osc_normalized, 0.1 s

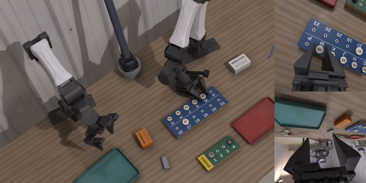R 324 -233 125, 53 33 -78, -62 78 -9, 75. L 287 204 32, 57 25 -78, 41 -91 0, 35. Camera 1106 -278 1649, -51 13 -85, 42 90 -11

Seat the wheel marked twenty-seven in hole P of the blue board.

[-0.001, -0.002, -0.001, 0.000, 0.000, 0.000, -1.00, -0.002, 0.003, 0.038, 0.000, 0.000, 0.000, -0.04]
